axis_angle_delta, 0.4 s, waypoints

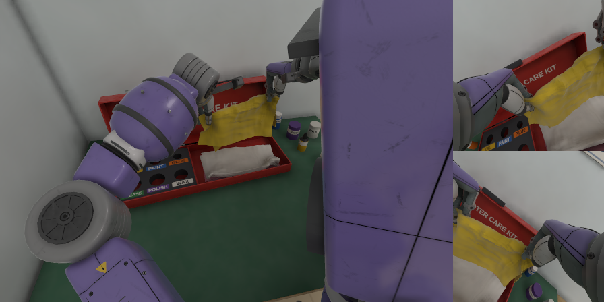R 541 -257 226, 24 -6 -97, 94 -23 25, 0, tips 11 51 118, 20 40 121, 2 59 125, -13 47 122. L 610 -88 185, 3 -18 -98, -93 34 -9, 0, tips 13 -39 124, 22 -49 125, 3 -48 126, -13 -47 122. Base. Camera 162 196 550, 58 -45 -68, -61 -79 0

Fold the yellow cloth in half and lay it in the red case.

right position: 0.6 -0.3 -2.8; rotation: 0.27 0.96 -0.04 1.4; thumb: 0.8 2.4 -1.5; index: -0.2 -1.7 -1.1; middle: 0.2 -1.3 -0.7; ring: 0.0 0.1 0.0
left position: 0.6 0.3 -0.2; rotation: 0.54 -0.84 0.05 7.1; thumb: 0.8 -4.2 -2.6; index: -0.5 2.7 -1.5; middle: 0.3 1.5 -0.9; ring: 0.0 0.0 0.0
base: 0.0 0.0 0.0
